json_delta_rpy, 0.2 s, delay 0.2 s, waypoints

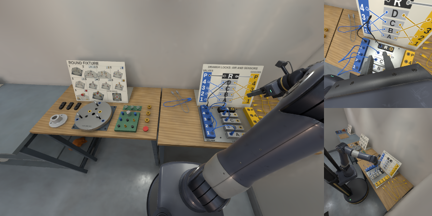R 463 -283 264, 45 28 -85, 55 -84 1, 30. Base. Camera 17 157 663, 63 4 -78, 6 -100 0

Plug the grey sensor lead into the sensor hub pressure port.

{"arm": {"position": {"x": -6.9, "y": 60.2, "z": 25.7}, "rotation": {"roll": -7.5, "pitch": 11.1, "yaw": -29.5}}, "base": {"forward": 0.1, "left": 0.0, "turn_left": 0.0}}
